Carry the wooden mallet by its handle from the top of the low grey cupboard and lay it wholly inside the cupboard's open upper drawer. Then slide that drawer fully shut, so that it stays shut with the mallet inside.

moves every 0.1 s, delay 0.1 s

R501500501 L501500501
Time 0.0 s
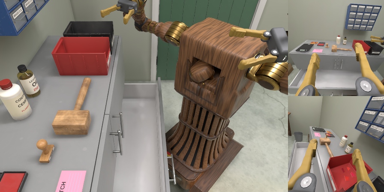C543 R467595470450507413413495549100e499646571 L560577377400507501498469595100e677614358

R500498501
R497494499498500500500
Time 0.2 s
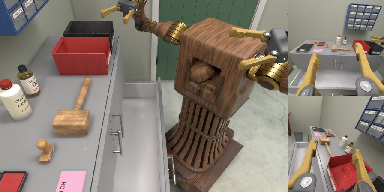C543 R467595470450507413413495549100e499646571 L560577377400507501499469595100e677614358

R491488496495501499500
R484481491491501498500
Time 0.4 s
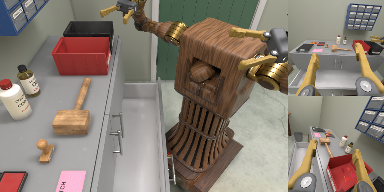C543 R466594469450506413413496550100e498645571 L560577377400507501499469595100e677614358

R477474485488502498500
R472468479485501498500
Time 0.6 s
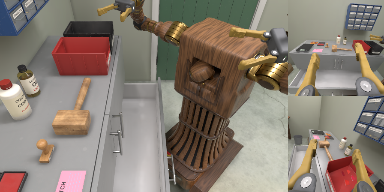C543 R462590467450501414414501550100e496642570 L560577377400507501498469595100e677614358

R469464472483500499500
R467463465481499499500
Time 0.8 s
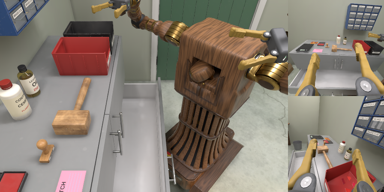C543 R456584462449493414414507550100e492637567 L560577377400507501498469595100e677614358

R468465458482496501500
R473469450484493503500
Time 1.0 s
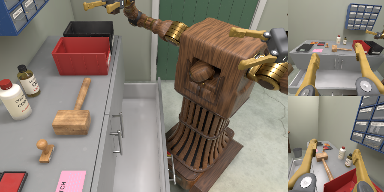C543 R450577455451484415413512548100e488631564 L560577377400507501498469595100e677614358

R479478443488489505500
R487489436493486506500e473454459
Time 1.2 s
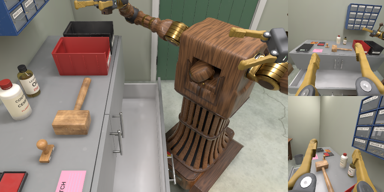C543 R446573445456476414410514542100e483625559 L560577377400507501498469595100e677614358

R495503431500482507500e476452455
R504520429508479508500e480451452
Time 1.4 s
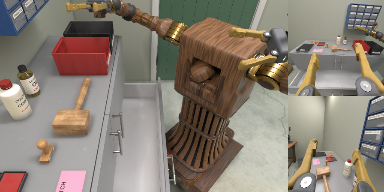C543 R444573433466473410406511532100e480617552 L560577377400507501498469595100e677614358

R509539430516478508500e483454448
R510558435524478506500e485459445
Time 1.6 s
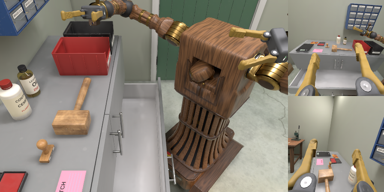C543 R445578420479478405402504520100e477609545 L560577377400507501498469595100e677614358

R508573445531481505500e488462443
R503583458537485503500e491466443
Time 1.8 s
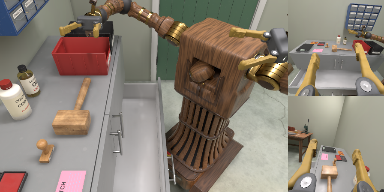C543 R446590409492494400400499508100e476602537 L560577377400507501498469595100e677613358

R496586474540490502500e495470445
R489582489541494502500e497474447
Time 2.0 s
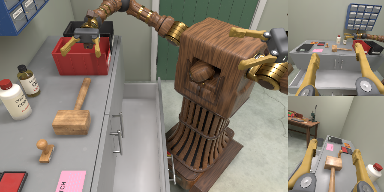C543 R446606403500517401400496499100e475597530 L560577377400507501498469595100e677614358

R484574502539499502500e499479451
R481561510535502503500e500483455
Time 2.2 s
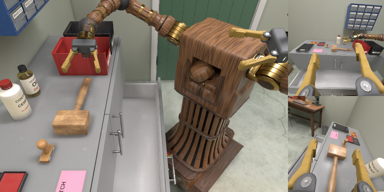C543 R443619402502540408400496496100e475593524 L560577377400507501498469595100e677613358

R481548515529504503500e500487460
R483534515523505503500e500491466
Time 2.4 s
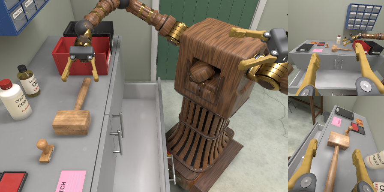C543 R439629404500556417400495497100e476590519 L560577377400507501498469595100e677614358

R488522513516504502500e499495472
R493511508510503502500e498500477
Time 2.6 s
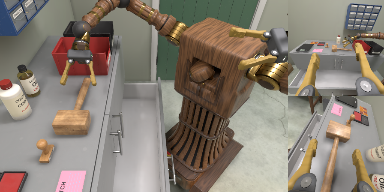C543 R437634406497565424400494499100e477588517 L560577377400507501498469595100e677614358

Re496503481
hold
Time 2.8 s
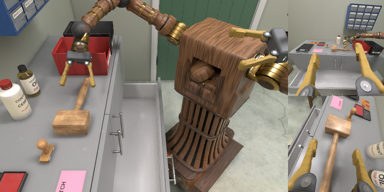C543 R436635407495568427400493500100e477587515 L560577377400507501499469595100e677614358

hold
hold
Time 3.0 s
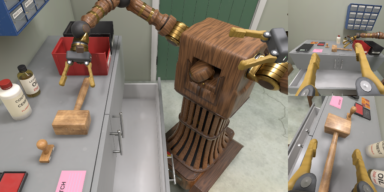C543 R435635407495568427400493500100e477587515 L560577377400507501499469595100e677613358

hold
hold
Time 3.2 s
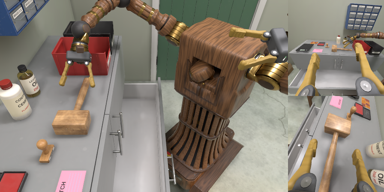C543 R436635407495568427400493500100e477587515 L560577377400507501499469595100e677614358

R502499503
R503498503
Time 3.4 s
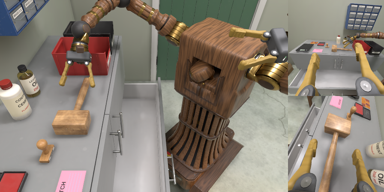C543 R436635407495568427400493500100e477587515 L560577377400507501499469595100e677614358

hold
hold
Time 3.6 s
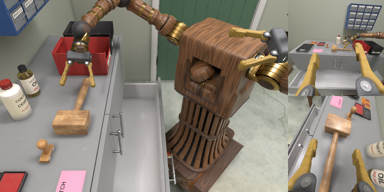C543 R436635407495568427400493500100e477587516 L560577377400507501499469595100e677614358

hold
R501507500500500500462
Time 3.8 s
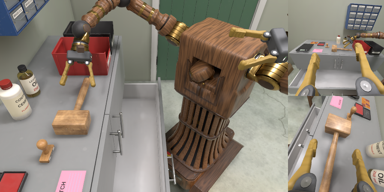C543 R436635407495568427400493500100e477587516 L560577377400507501499469595100e677614358

R500515498
R500524495
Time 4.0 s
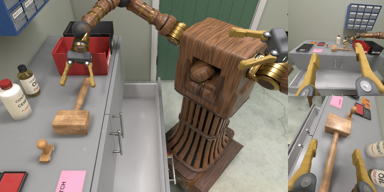C543 R436636407495568427400493500096e477587516 L560577377400507501499469595100e677614358

R499529493
R500532492
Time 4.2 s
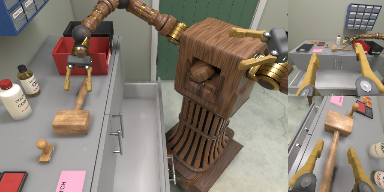C543 R435642405495568427400493500062e476589514 L560577377400507501499469595100e677614358

R499532492
R499529493
